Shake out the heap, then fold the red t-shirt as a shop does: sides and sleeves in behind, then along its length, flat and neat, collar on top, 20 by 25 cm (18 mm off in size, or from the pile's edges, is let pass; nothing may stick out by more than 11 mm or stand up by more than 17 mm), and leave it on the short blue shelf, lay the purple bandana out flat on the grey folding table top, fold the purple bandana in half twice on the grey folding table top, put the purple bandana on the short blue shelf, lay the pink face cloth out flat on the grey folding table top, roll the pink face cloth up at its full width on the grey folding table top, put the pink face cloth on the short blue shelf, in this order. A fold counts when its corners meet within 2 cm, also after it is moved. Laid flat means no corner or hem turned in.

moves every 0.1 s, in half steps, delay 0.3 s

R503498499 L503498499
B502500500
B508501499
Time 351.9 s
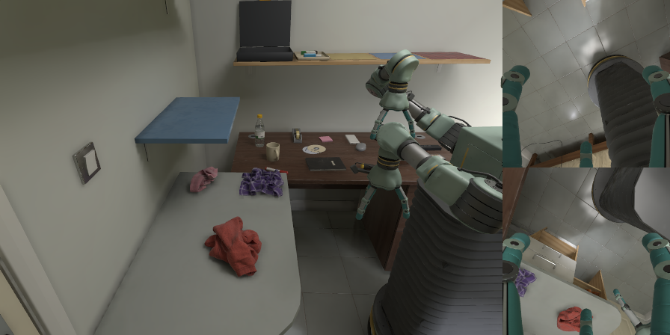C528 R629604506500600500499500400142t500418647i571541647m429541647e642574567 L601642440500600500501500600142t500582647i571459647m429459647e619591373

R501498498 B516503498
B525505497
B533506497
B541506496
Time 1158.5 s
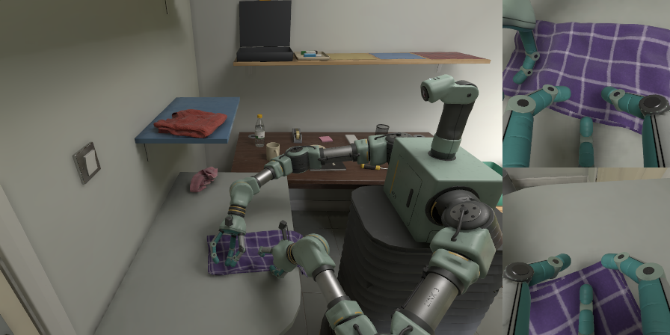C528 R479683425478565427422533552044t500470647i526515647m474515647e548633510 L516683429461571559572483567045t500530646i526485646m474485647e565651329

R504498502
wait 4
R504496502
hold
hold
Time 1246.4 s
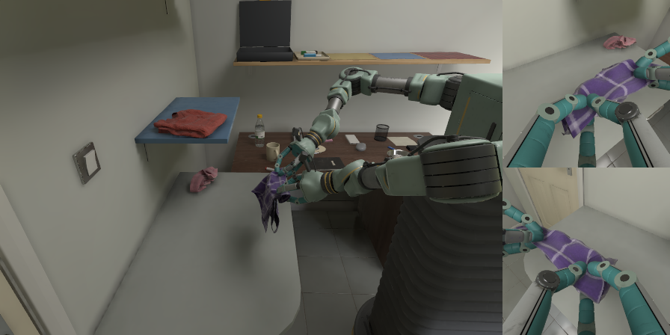C528 R526624467429548449469544584002t500493649i507506648m490506648e606565550 L524624439429548552532456584003t500508648i505496648m488495649e582556351

R477398526496496507500 L483400527505492507500
R477398526495496509500 L481398526504492509500
R477398526493496508500 L481398526502492508500
R477396526493496508500 L481398526503490506500
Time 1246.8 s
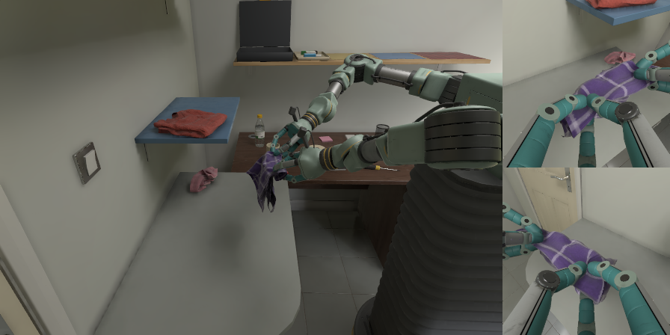C528 R522605472428544446466545583002t500493649i507506648m490506648e609553552 L521605444425543549529455584003t500508648i505496648m488495649e582545355

R477396526496494507500 L481398526503492506500
R477396526496494507500 L481400526505492507500
R475398525496496507500 L481400526504492509500
R476398523496496507500 L479400525504490509500
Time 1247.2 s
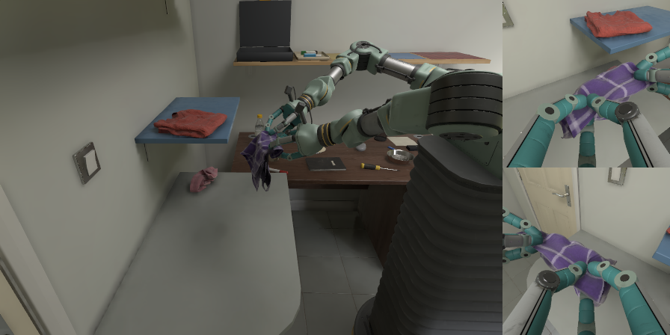C528 R518589477427539444463547580002t500493649i507506648m490506648e612542553 L518589449421539547528455585003t500508648i505496648m488495649e584534361

R476398523496496507500e506458481 L478400524505490507500
R475398525498496508500 L478400527505492507500
R473400524496496507500 L478400527505492507500
R473400524496496507500 L478398527504492509500
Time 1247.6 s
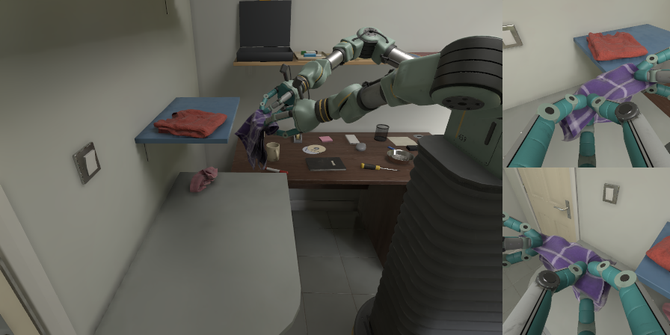C528 R513573482427535442460548578002t500493649i507506648m491506648e615530550 L515573454417535544526454585003t500508648i505496648m488495649e587524367

R474402522496496507500e491488484 L478400524502492508500
R479416518498496508500 L482414520503494506500
R484434512499496506500 L485432515503494504500
R491460504 L492458507503496504500
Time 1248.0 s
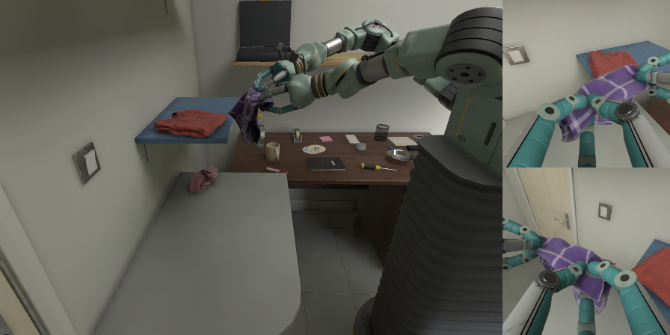C528 R508557488426530440457548576002t500493649i507506648m491506648e617524548 L511557459414531541524453585002t500508648i505497647m488495649e591516375

R496478498
hold
hold
hold
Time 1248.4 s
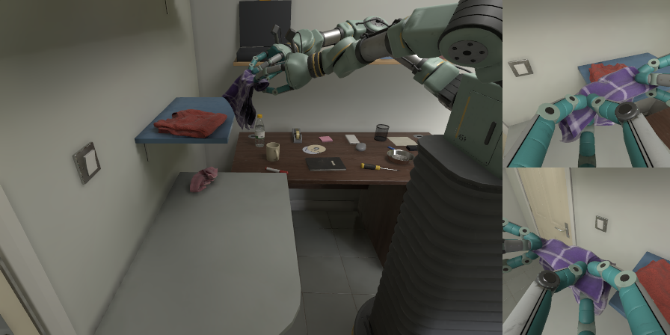C528 R505546491426527438455548575002t500493649i507506648m491506648e617523547 L508546463413529539522452585002t500508648i505497647m488495649e594510381

hold
hold
hold
hold
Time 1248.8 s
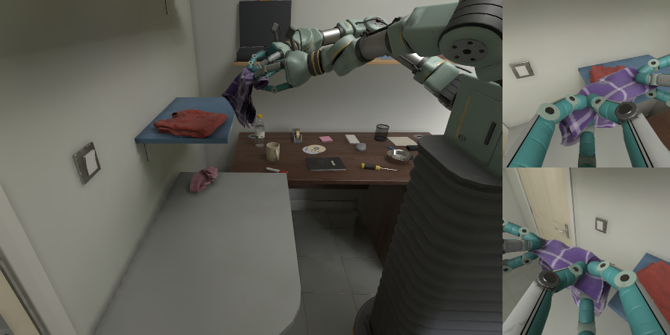C528 R504544491426527438454548575002t500493649i507506648m491506648e617522546 L507545463412528539522452585002t500508648i505497647m488495649e595510381

B503497499
B509492496
B516485493
B524478490
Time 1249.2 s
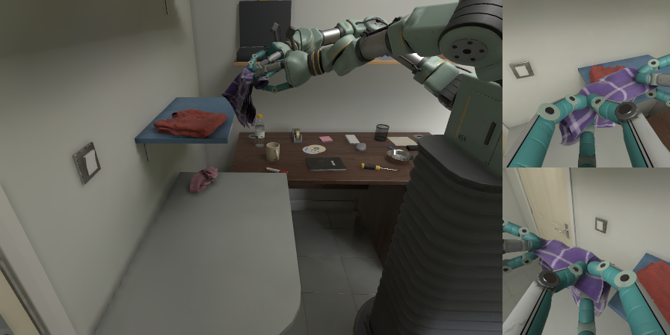C528 R505544491426527438454548575002t500493649i507506648m491506648e617523546 L508545463412528539522452585002t500508648i505497647m488495649e595510381

B531471487
B538466484
B542461482
B546457481
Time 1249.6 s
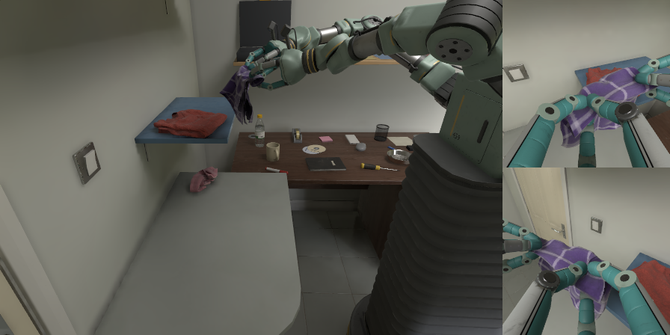C528 R501543498425527439456548576002t500493649i507506648m491506648e613523553 L504544470413527540524452584002t500508648i505497647m488495649e588510388

B549454480
B550453479
B550453478
L502496496 B550453478
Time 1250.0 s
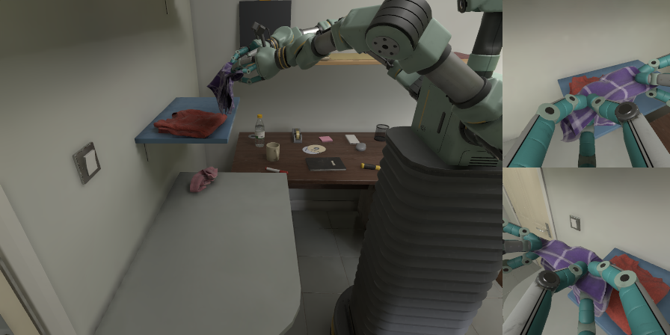C528 R488545525423527443460548578002t500493649i507506648m491506648e603523572 L489545496415528544528452583002t500508648i505497647m488495649e571510409

B548455479
B545458481
B540463483
B535468485
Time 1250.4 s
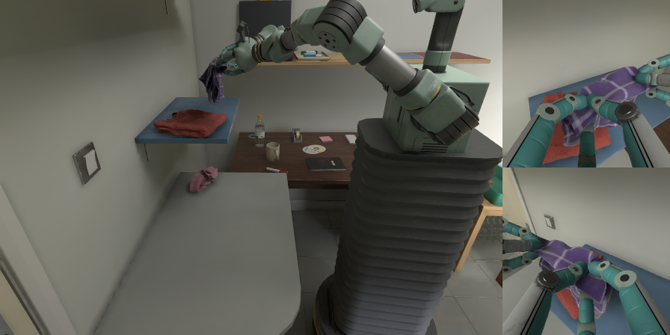C528 R477544553420527447464548580002t500493649i507506648m491506648e593523597 L476545525417528549532452582002t500508648i505497647m488495649e551510436

B528474488
B522480491
B514487494
B507494497
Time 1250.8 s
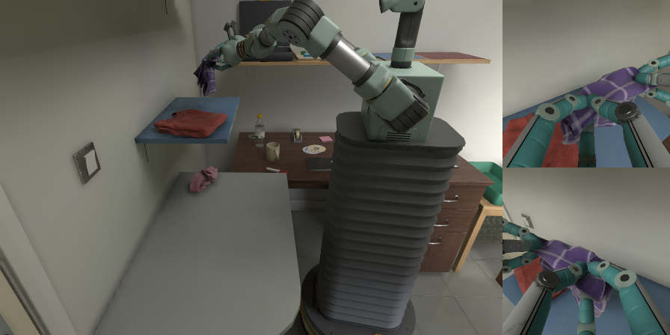C528 R465545585417527452468548582002t500493649i507506648m491506648e586522618 L463545556420528553537452580002t500508648i505497647m488495649e535510459

hold
hold
hold
hold
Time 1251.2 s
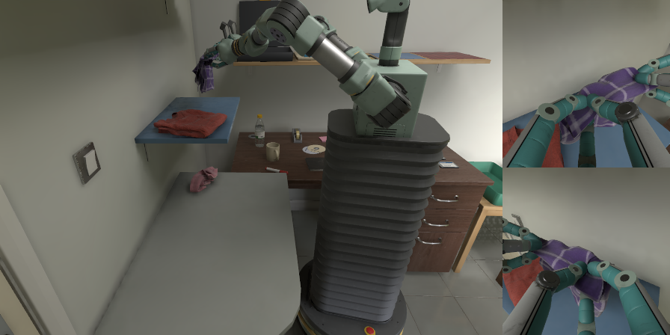C528 R463544595416527453470548582002t500493649i507506648m491506648e584522626 L460545567421528555538452579002t500508648i505497647m488495649e530510468

hold
hold
hold
hold
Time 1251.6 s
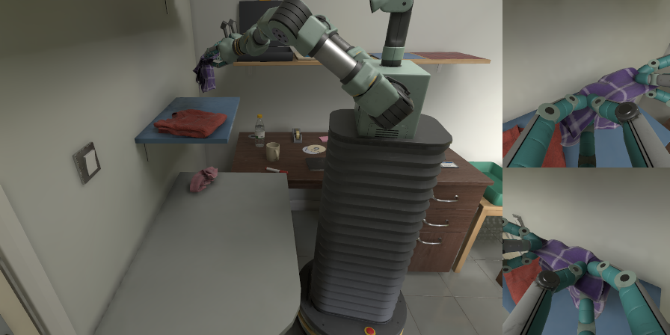C528 R463544593416527453470548582002t500493649i507506648m491506648e584522626 L461544565421527555538452579002t500508648i505497647m488495649e530510468

hold
hold
hold
hold
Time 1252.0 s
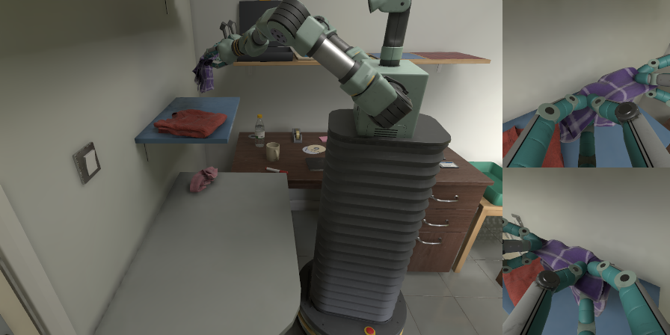C528 R463544595416527453470548582002t500493649i507506648m491506648e583523626 L460545566421528555538452579002t500508648i505497647m488495649e530510468

R501498498500500500500 L501498498500500500500
hold
hold
R504496493
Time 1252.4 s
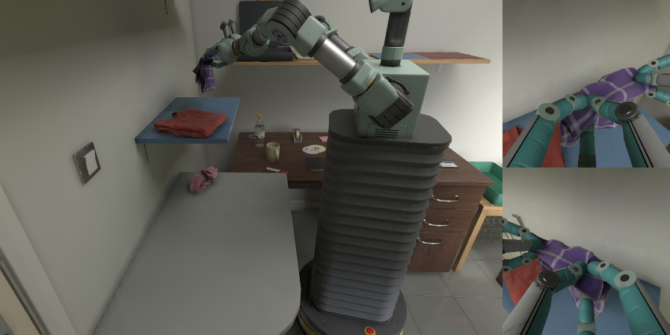C528 R463544594416527453470548582002t500493649i507506648m491506648e583523626 L460544566421528555538452579002t500508648i505497647m488495649e530510468

hold
hold
hold
hold
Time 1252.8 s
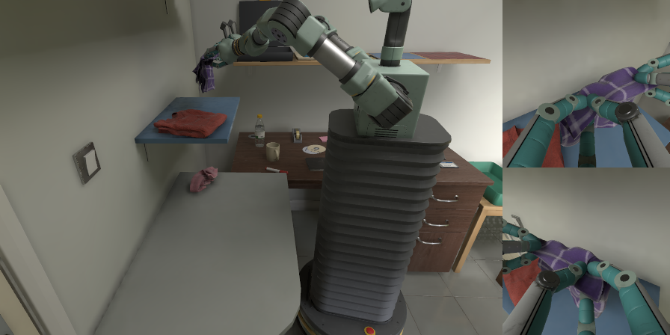C528 R463544595416527454470549582002t500493649i507506648m490506648e584523627 L461545566422528555538452579002t500508648i505497647m488495649e530510468

hold
hold
hold
hold
L501498494
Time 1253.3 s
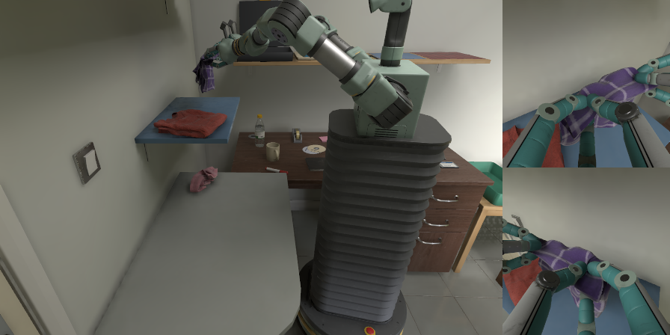C528 R463544594416527454470549582002t500493649i507506648m490506648e584523627 L461544566422528555538452579002t500508648i505497647m488495649e530510468

R497496496502500501500 L497498496
R489498499501502503500 L488498500501500503500
R477498505501504503500 L476498507503500504500
R465502510500506504500 L461500513504500505500
R456504515499508506500 L452502517503502506500
R450506516499510506500 L449506518505502507500
R448508515499510506500 L449506518505502507500
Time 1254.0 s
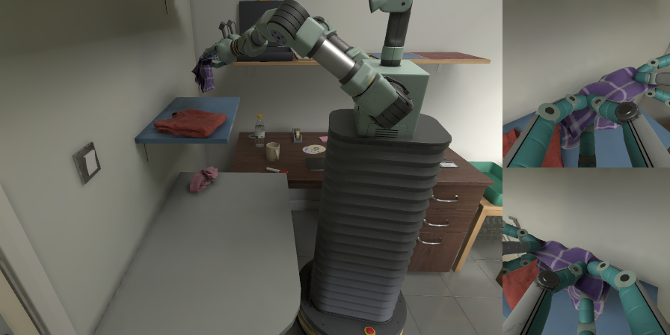C528 R461544596414526455471549583002t500493649i507506648m490506648e583523626 L458545567421527556539452578002t500508648i505497647m487495649e529511469

R449508513499510506500 L450508516505502507500
R450510512498510508500 L449506513505502507500
R451512510498510508500 L448508512505500507500
R450514509498508508500 L448512512505498507500
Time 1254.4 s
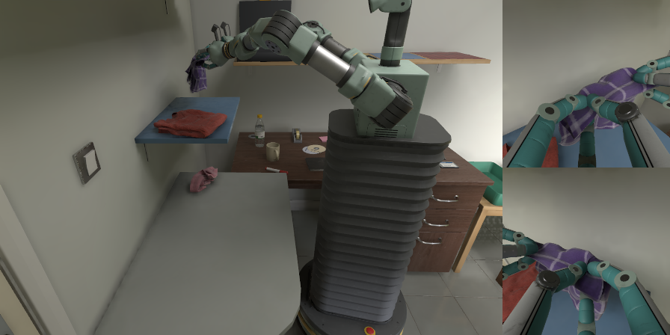C528 R452545600411523460475549583002t500493649i507506648m491506648e577527624 L450546572421523557542451577002t500508648i505497647m487495649e526517473

R448516508499506506500 L449514511
R449518506500506504500 L450518509503496506500
R450520504500506504500 L451520507503494506500
R455526503499506506500 L456526506503494506500
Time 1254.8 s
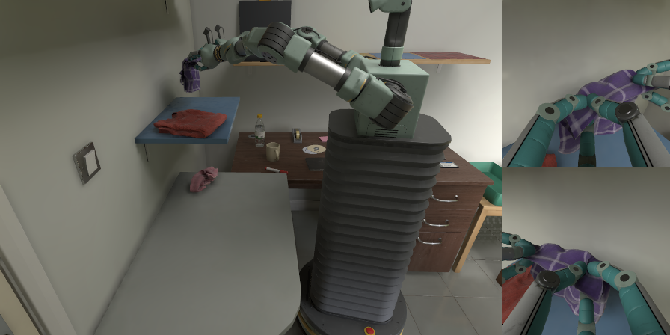C528 R445547602409519464477549584002t500493649i507506648m491506648e570533622 L442547574421520558543451575002t500508648i505497647m488495649e523524478

R463534500499504506500 L463532505503494506500
R479544497500504504500 L478540502
R497548496 L496548498503496504500
R515550492 L515550494502498501500
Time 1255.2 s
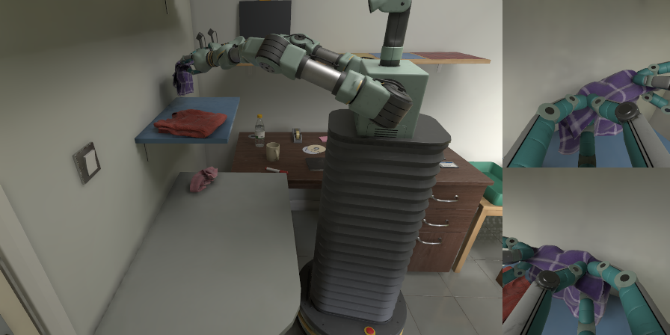C528 R435551605407516468479549584002t500493649i507506648m491506648e562540616 L433552577419516556543451576002t500508648i505497647m488495649e522532485

R527548492501500498500 L527548492499498497500
R534544491503498495500e514514521 L533544490498500495500
R538542493503496490500e514502517 L536542492495500493500
R541538493504496489500e513490514 L539542492492500489500
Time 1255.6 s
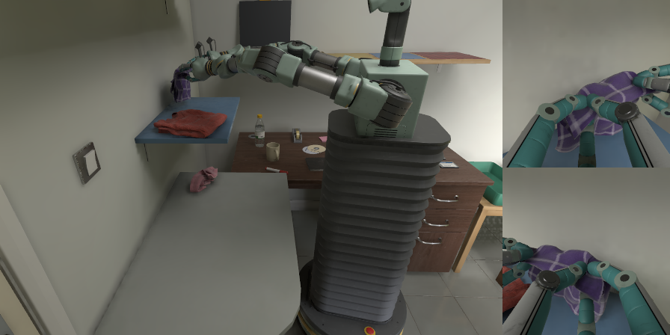C528 R433560605406514469480549585002t500493649i507506648m491506648e560547617 L431560578418514555542451576002t500508648i505497647m488495649e520539487

R542538493505496487500e517486514 L541538493491500488500
R545536493506496485500e517484514 L543536492492502486500
R547534494506496485500e518482512 L545534493492502489500
R547534494506496485500 L546534491492502486500
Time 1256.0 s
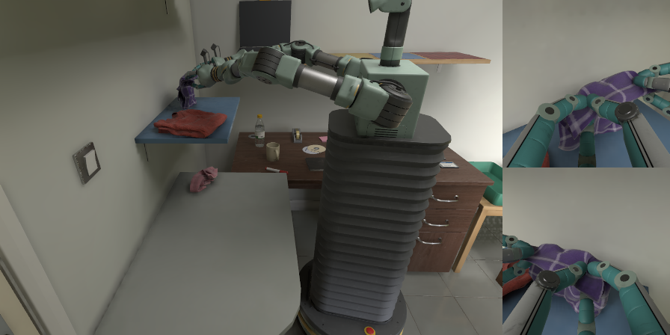C528 R439568605407520468481549585002t500493649i507506648m491506648e564547622 L437567577419520554540451578002t500508648i505497647m488495649e518540484

R545532493506496485500 L546534491492500486500
R545532493507496483500 L546534491490500485500
R545532493508494481500 L547532494490500485500
R547530494508494481500 L547532494488502484500
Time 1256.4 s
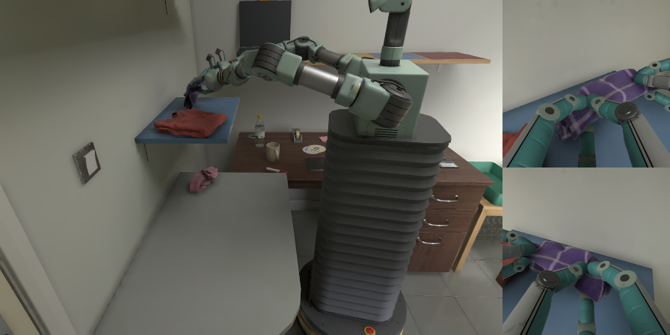C528 R446574604410528466483548586002t500493649i507506648m491506648e569544625 L444574576421529554537452580002t500508648i505497647m488495649e518537482

R549530495508494481500 L547530494488502484500
R549530495508496481500 L548530492489502483500
R549528495508496481500 L549528493489500483500
R549528495507496483500 L549530493490500485500
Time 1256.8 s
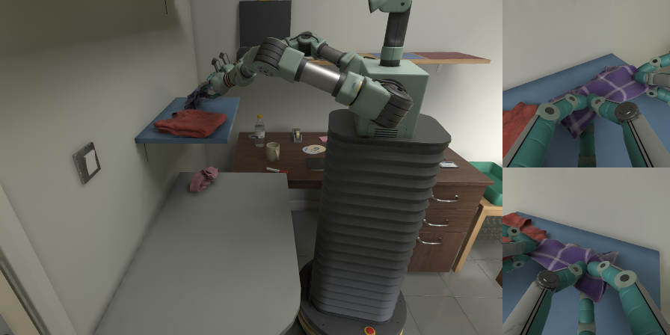C528 R454580603415539465485546588002t500493649i507506648m491506648e573539626 L451581576424539552533454582002t500508648i505497647m487495649e520534482

R549528495509496484500 L549528493490500485500
R549528495508496486500 L549528493492502486500
R549524493508496486500 L550526491492502486500
R551524494508496486500e511490504 L550526491491502488500
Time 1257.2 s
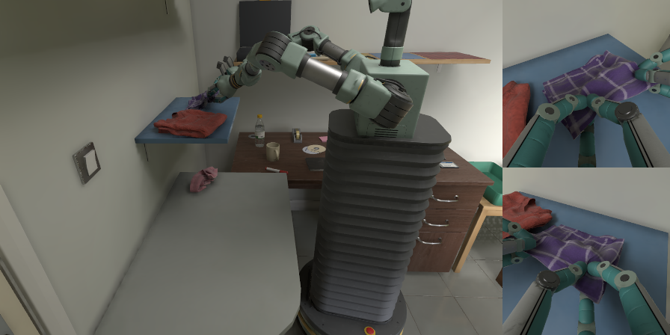C528 R462586603420548465487544589002t500493649i507506648m491506648e576533627 L459586575428548550530456585002t500508648i505497647m487495649e522530483

R551524494508494486500 L550524491491500488500
R546522495507496488500 L548522492491500491500
R539518496506496489500 L541518493493500492500
R527510496 L529512493
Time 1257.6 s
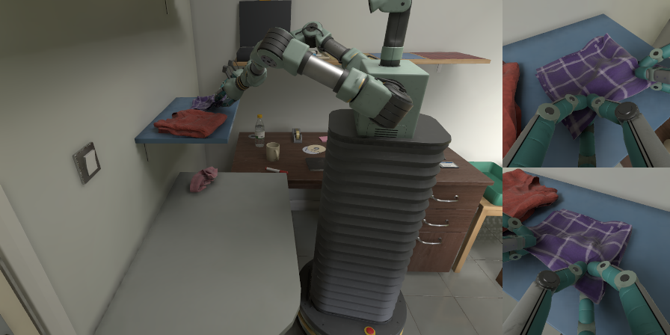C528 R470591602425556465489541590002t500493649i507506648m491506648e579529627 L467591575433556548528459587002t500508648i505497647m487495649e523528483

L515506494497500496500
hold
L501498494
hold
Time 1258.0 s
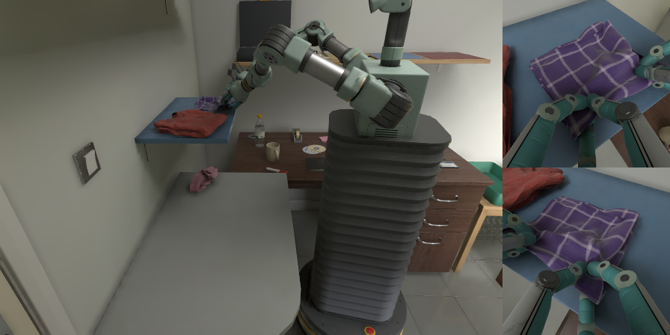C528 R475595602429561465489539591002t500493649i507506648m491506648e581528628 L473594574435561546526460588002t500508648i505497647m487495649e524526485

R503496499500500500500
hold
Rt500518490i480487486 Lm523511486
R501494498501500498500t500510493i488491491m513492491 L501494494498500499500t500491494i490506492m516507490
R501494498502500496500t500495497i502500496m499500496 L499494493497500496500t500505497i505498497m503499495
R501492498503500495500t500484499i513506499m490506499 L499492493497500496500t500515499i515492500m493494498
R502492496504500493500t500484499i515508500m488508500 L500492496496500495500t500517500i517489501m491492499
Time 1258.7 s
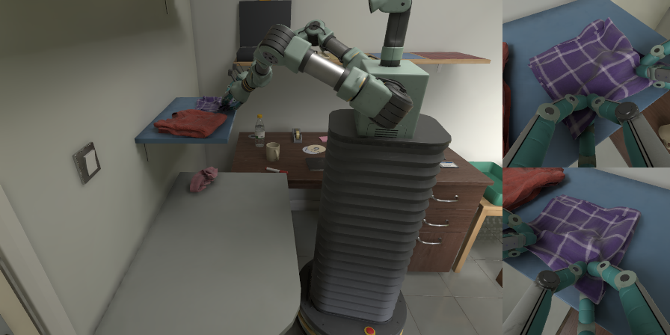C528 R476595601429561465489540591002t500493649i507506648m491506648e582528628 L474595574436562546525461588002t500508648i505497647m487495649e524526485

R502492496504500493500t500487499i513507501m489507501 L502492496496500495500t500513501i514491502m491493500
R502492496504500493500t500496499i506503500m495503500 L503494499497500494500t500504500i506496500m496497500
R502494496504500493500i501501500 L502494496497500494500
R500494496 L501494498497500494500
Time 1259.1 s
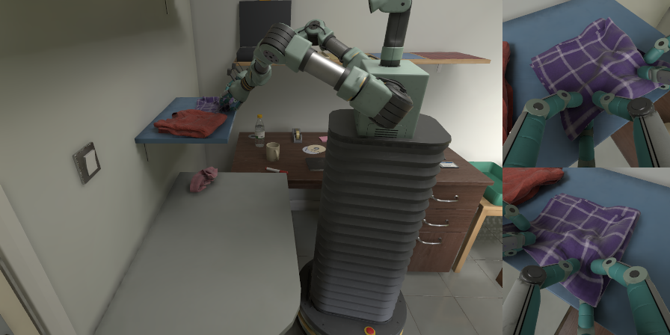C528 R476595602431564466490539592023t500479647i516509646m484510646e581527627 L474595573437564545525462589023t500521646i516491646m483491646e525525485

R501494494505500496500 L502494496496500495500i500501500
R503492495503500495500 L504494497496500495500
R503492495504500493500 L504494497496500495500
R504494497504500493500 L504494497497500494500
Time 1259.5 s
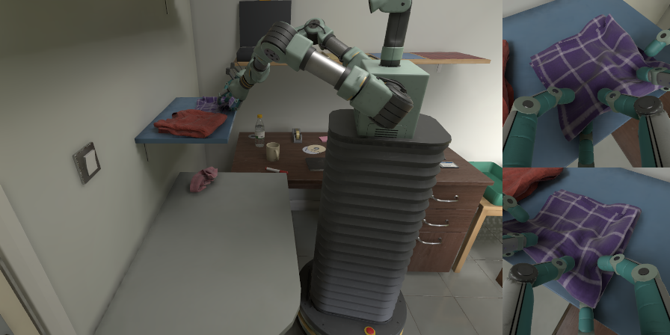C528 R476594602434567467492537592034t500475646i521512647m479512646e580525626 L474594574440567543523463590034t500525646i521487646m479488646e526524486

R506494497 L507496495
R513496498 L513496493
R523496496 L523496492
R530496498 L528496490
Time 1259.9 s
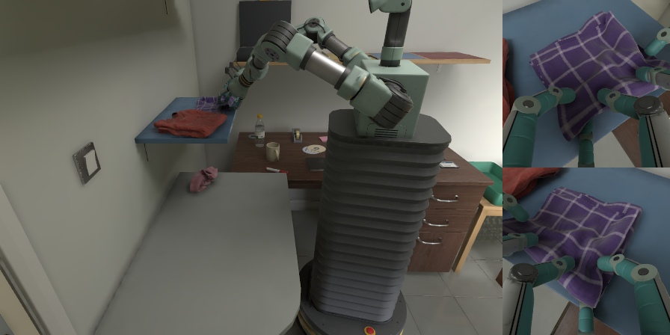C528 R476594602436570468493536593033t500475646i521512647m479512646e580524625 L474594574442570541522465591033t500525646i522488646m479488646e526524486

R535496499 L534498489
R536498501t500502499i497498498m503498499 L534498487
R534498500t500505498i492495497m507496497 L534500487
R534500500t500505498 L534500487
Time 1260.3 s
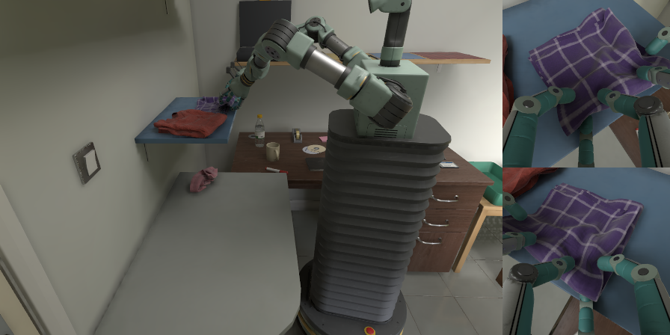C528 R478594602437571469493535593033t500475646i521512647m479512646e582524626 L476594573443571541522465591033t500525646i522488646m479488646e527522486

R534498500t500497501i502501501m498501501 L533502486
R535498503t500496502i506503502 L533500486
R535498503499500502500t500497502 L533498486501500503500
R535498503 L534494487
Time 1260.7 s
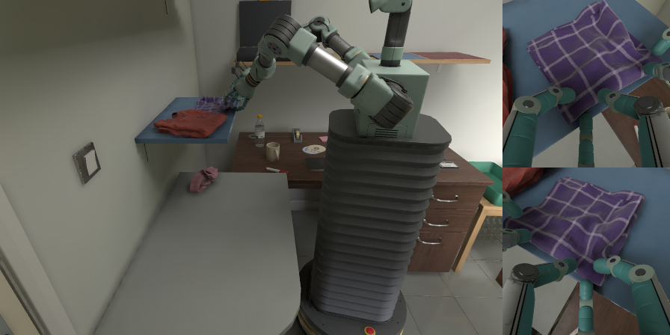C528 R484594602437571469493535593022t500479645i515509644m484509644e587523629 L482594571442571541522465591033t500525646i522488646m479488646e528520485

R535494503498500504500 L534494487503500504500
R535490503498500504500 L533492486503500504500
R535488503497500505500 L533490486504500505500
R533488502 L530488487
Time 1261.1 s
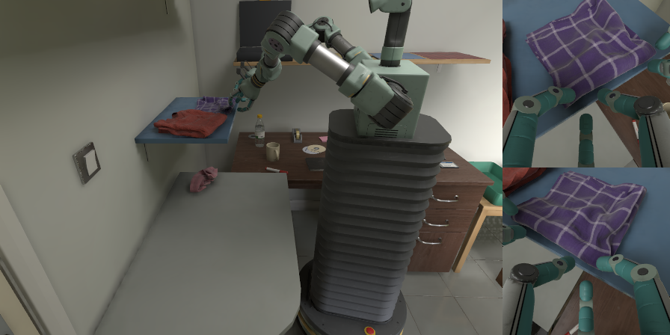C528 R490594603436570468493536593032t500476647i521512646m480512646e592524632 L487594570442570541522465591033t500525646i522488646m479488646e529517484

R527488501498500504500 L527488488503500504500
R521490500 L522490489
R514494499499500502500
hold
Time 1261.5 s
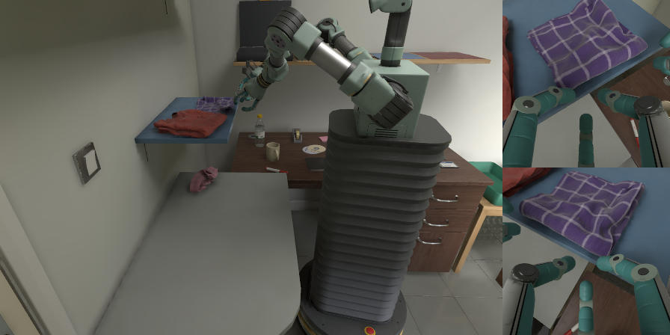C528 R495593604434568467492537593032t500476647i521512646m480512646e599526636 L492593568440568543523463590033t500525646i522488646m479488646e530515483

hold
hold
hold
hold
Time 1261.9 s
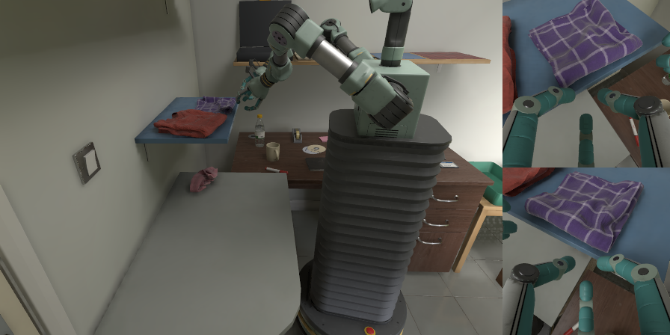C528 R498592605434567467492537592032t500476647i521512646m480512646e602526638 L495592567440567543523463590033t500525646i522488646m479488646e531513482

R503496495 L505498496
R504496493
L503498495
hold
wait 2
